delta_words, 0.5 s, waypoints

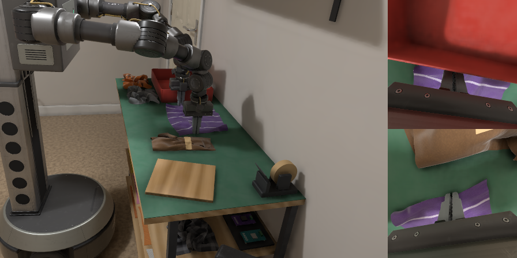R 58 595 1198, -1 100 1, -97 0 -25, 3. L -15 595 1480, 0 100 0, 97 0 25, 4. Base. Camera 608, 4 44 90, 100 -8 0

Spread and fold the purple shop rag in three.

R right 1 down 2 tipaway 0 close 3 L right 2 down 2 away 1 tipaway 0 close 4 B500500500
